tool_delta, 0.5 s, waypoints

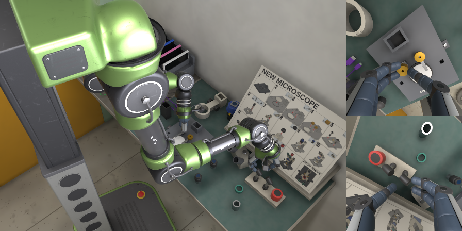R 334 1146 664, 0 100 0, -98 0 18, 30, tips 0 -24 146, 12 23 147, -12 23 146. L 41 1201 899, 1 100 4, 3 4 -100, 13, tips 0 15 144, 12 -15 146, -12 -16 146. Base. Camera 1991, 0 78 63, 100 0 0

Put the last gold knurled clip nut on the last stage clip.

R500500500500500500499t500500500i500501500m500499500 L501504505497498498487t500488495i500511496m500514494 B500500500
